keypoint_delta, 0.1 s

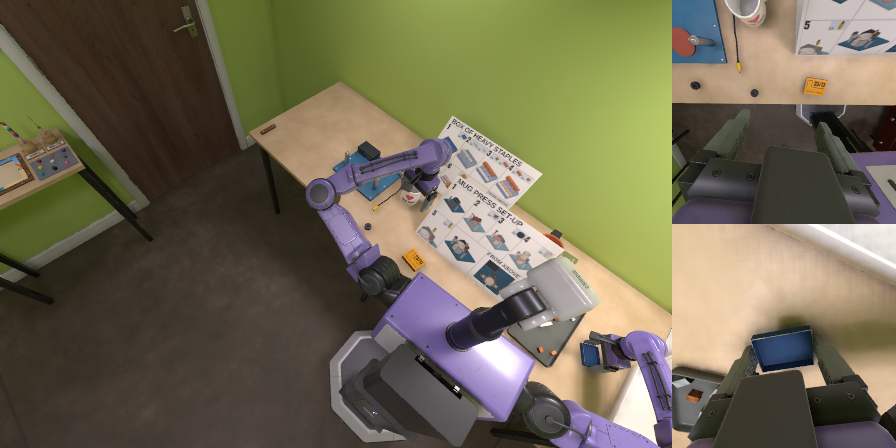R 949 1130 150, 0 100 -1, -28 -1 -96, 81. L 299 835 601, 0 100 0, 55 0 -84, 94. Base. Camera 1145, 4 86 50, 100 -5 0

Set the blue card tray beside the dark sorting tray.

R500500500502501506499500494 B500500500
